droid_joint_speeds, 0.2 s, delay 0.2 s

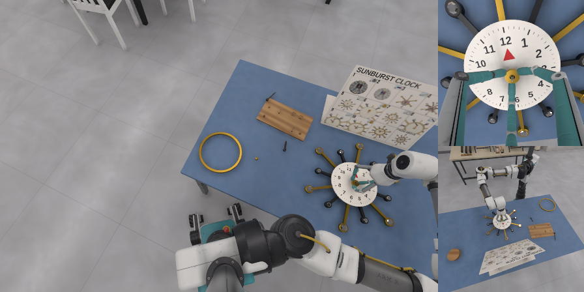R joints 89 131 -87 104 -86 86 -40, 166 -649 859, 0 0 -100, -97 -23 0, 23, tips 0 -16 199, 17 10 199, -15 10 199. Torso joints 256. Base. Camera 133 -24 1754, 35 -7 -93, -22 -98 -1

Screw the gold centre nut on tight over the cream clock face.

[-0.06, 0.01, 0.01, -0.01, 0.03, -0.04, 2.18, 0.95, 0.000, 0.000, 0.000, -0.005, -0.002, -0.005, 0.000, 0.000, 0.000, -0.001, 0.000, 0.000, 0.00]
